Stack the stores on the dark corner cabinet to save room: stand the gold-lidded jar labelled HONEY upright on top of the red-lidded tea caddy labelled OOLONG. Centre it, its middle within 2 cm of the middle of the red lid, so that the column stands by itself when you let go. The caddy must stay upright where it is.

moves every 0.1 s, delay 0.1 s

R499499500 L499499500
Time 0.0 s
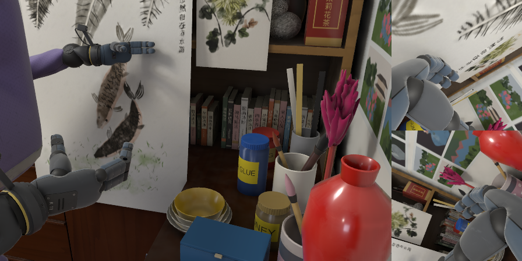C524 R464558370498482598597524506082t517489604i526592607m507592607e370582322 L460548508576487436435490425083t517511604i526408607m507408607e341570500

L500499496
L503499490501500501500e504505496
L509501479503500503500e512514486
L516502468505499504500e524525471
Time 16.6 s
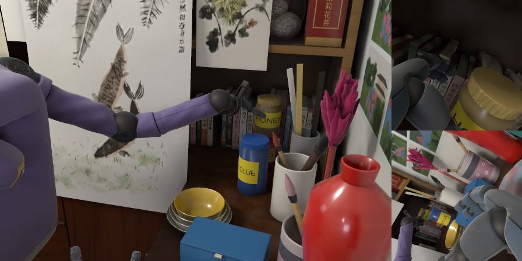C524 R464610370498482598597524506082t517489604i526592607m507592607e370635316 L551604535585549521527495404083t518521599i526399601m507399601e449601490

L467489471t499500500e481527497
L466486467e483523495
L466484465e486519491
L467483464e489515489
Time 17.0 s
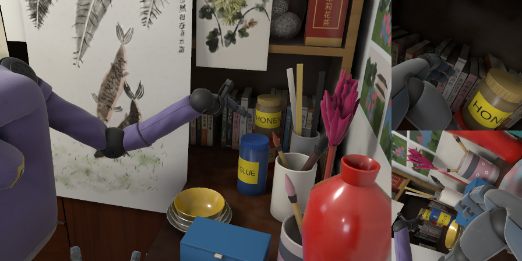C524 R464610370498482598597524506082t517489604i526592607m507592607e370635316 L537599521585549521527495404083t517520599i526399601m507399601e441613488

L471484467
L475486471
L482489479
L488492487
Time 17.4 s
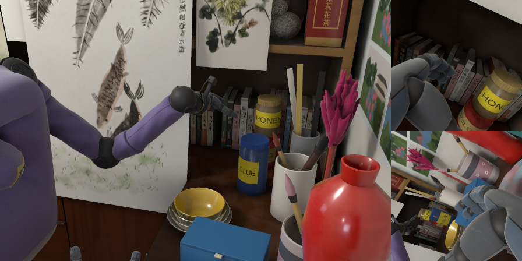C524 R464610369498482598597524506082t517489604i526592607m507592607e370635316 L525594508585549521527495404083t517520599i526399601m507399601e436619484

L494496494
hold
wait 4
L499498501
hold
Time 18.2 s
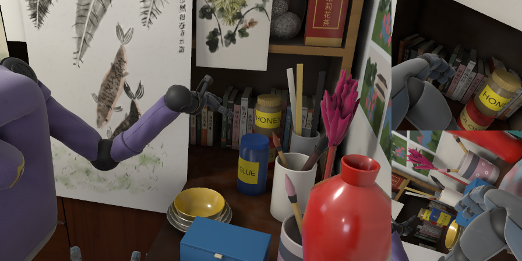C524 R464610369498482598597524506082t517489604i526592607m507592607e370635316 L523592506585549521527495404083t517520599i526399601m507399601e436620482

hold
hold
hold
hold
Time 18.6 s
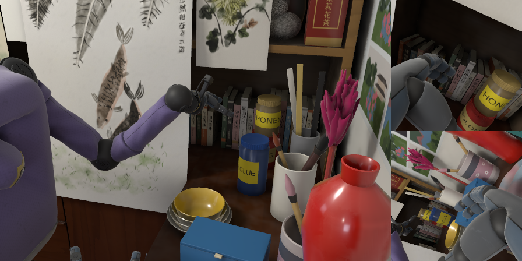C524 R464610369498482598597524506082t517489604i526592607m507592607e370635316 L523592506585549521527495404083t517520599i526399601m507399601e436620482

hold
hold
hold
hold
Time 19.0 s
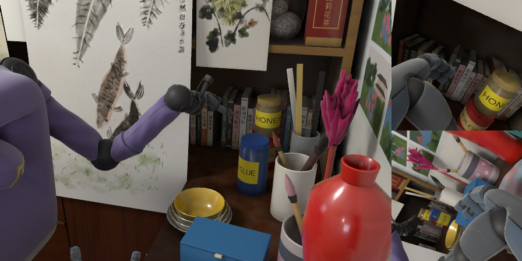C524 R464610369498482598597524506082t517489604i526592607m507592607e370635316 L523592506585549521527495404083t517520599i526399601m507399601e436620482

done
